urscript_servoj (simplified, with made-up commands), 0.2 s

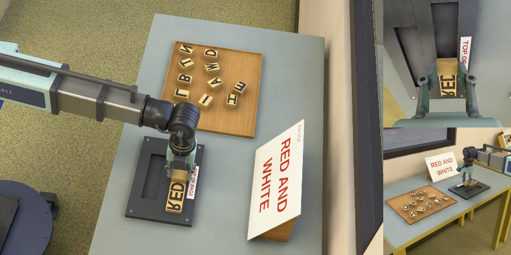R joints 5 87 93 76 0 -87 -95, 676 -50 49, 0 0 -100, 100 1 0, 41. Torso joints 640. Camera 770 -988 1439, -5 62 -78, 99 15 6
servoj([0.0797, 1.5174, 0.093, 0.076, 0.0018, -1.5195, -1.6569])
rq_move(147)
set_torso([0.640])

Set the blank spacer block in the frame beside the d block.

servoj([0.0820, 1.4966, 0.093, 0.077, 0.0018, -1.4977, -1.6577])
rq_move(186)
